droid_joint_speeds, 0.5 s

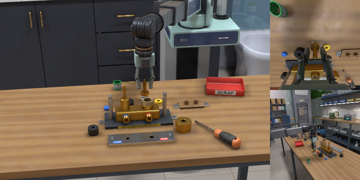R joints 27 97 132 132 0 -97 -27, 691 -322 72, 0 0 -100, 0 100 0, 34. Torso joints 503. Base. Camera 2130 -461 798, -89 6 -46, 8 100 -2

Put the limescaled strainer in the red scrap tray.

[-0.04, 0.11, 0.042, 0.042, 0.00, -0.11, 0.04, 0.48, 0.000, 0.000, 0.000, 0.000]
